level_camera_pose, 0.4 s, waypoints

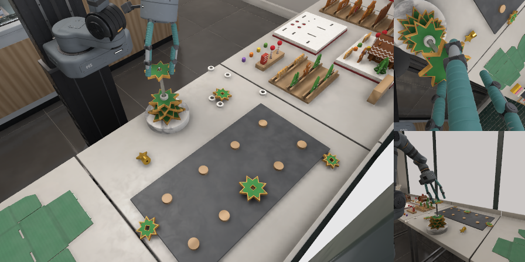R -139 493 654, -15 91 -39, 64 -22 -74, 75. Base. Camera 725, -3 77 64, 100 3 0
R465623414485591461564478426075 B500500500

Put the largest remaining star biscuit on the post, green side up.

R465634414485591461564478426070
